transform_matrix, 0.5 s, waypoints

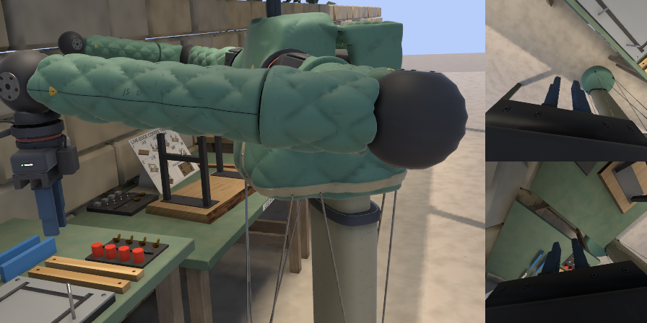R 599 -566 1248, 0 0 -100, -97 -25 0, 22. L 598 532 1222, 0 0 -100, -24 -97 0, 22. Base. Camera 497 1268 1491, -24 -93 -27, -96 27 -6
right matrix: 0.248 -0.969 0.000 0.599 -0.969 -0.248 -0.005 -0.566 0.005 0.002 -1.000 1.248; gripper: 0.022
left matrix: 0.971 -0.239 -0.001 0.598 -0.239 -0.971 -0.002 0.532 0.000 0.002 -1.000 1.222; gripper: 0.022
base: 0.000 0.000 0.000

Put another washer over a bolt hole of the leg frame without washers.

right matrix: -0.350 -0.937 -0.001 0.588 -0.937 0.350 -0.004 -0.636 0.004 -0.001 -1.000 1.142
left matrix: 0.971 -0.239 -0.001 0.599 -0.239 -0.971 -0.002 0.533 0.000 0.002 -1.000 1.222
